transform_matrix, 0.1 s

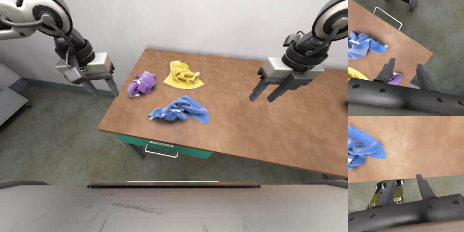R 359 -287 1053, 0 1 -100, -5 -100 -1, 49. L 376 223 1053, 0 0 -100, -13 99 0, 51. Base. Head 0 58. Camera 108 -1 1338, 53 0 -85, 0 -100 0
right matrix: 0.999 -0.048 0.002 0.359 -0.048 -0.999 0.007 -0.287 0.002 -0.007 -1.000 1.053; gripper: 0.049
left matrix: -0.992 -0.128 0.002 0.376 -0.128 0.992 -0.002 0.223 -0.002 -0.002 -1.000 1.053; gripper: 0.051
base: 0.000 0.000 0.000
head: -0.001 1.011

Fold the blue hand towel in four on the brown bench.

right matrix: 0.999 -0.048 0.001 0.360 -0.048 -0.999 0.005 -0.287 0.000 -0.005 -1.000 1.053
left matrix: -0.992 -0.128 0.003 0.377 -0.128 0.992 -0.003 0.223 -0.002 -0.003 -1.000 1.053
base: 0.007 0.000 -0.074
head: -0.002 1.010
